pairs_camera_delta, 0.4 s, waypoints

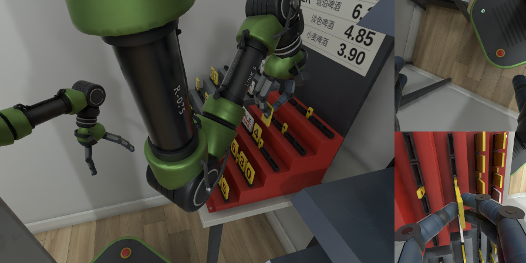R 181 -58 576, -11 79 60, -96 7 -28, 0, tips 0 -8 145, 12 8 147, -12 8 146. L -296 96 800, 43 78 46, -82 55 -15, 126, tips 0 75 145, 12 -74 147, -12 -74 147. Base. Camera 549, 1 -78 -62

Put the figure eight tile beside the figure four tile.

R: position x=+8 y=+67 z=+11 rotation rx=-0.3 ry=-0.2 rz=+0.2 thumb thumb_x=+0 thumb_y=+13 thumb_z=-6 index index_x=+0 index_y=-11 index_z=-5 middle middle_x=+0 middle_y=-10 middle_z=-4 | L: position x=+0 y=+0 z=+0 | base forward=+0 left=+0 turn_left=+0.0
